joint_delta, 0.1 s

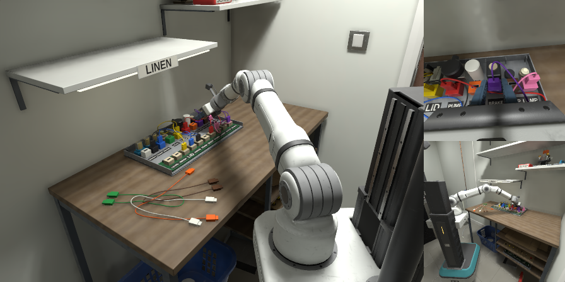R joints 79 66 51 -121 -36 -83, 335 -815 61, 61 -46 -65, -60 -80 0, 30. Torso joints 471. Base. Camera 268 553 651, 1 -88 -47, -100 1 -4

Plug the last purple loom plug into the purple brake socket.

R501496506503500496502 B500500500
